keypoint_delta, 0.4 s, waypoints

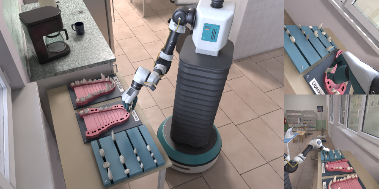R -67 1055 970, -1 100 -2, -72 -2 -70, 2, tips 15 34 124, 16 60 125, 7 44 68, -10 41 60, -22 41 55. Base. Camera 1145, 0 69 72, 100 0 0

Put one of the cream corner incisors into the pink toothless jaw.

R457506570494500500510500499t500506498i501494498m500500499r500500500l501499499 B500500500
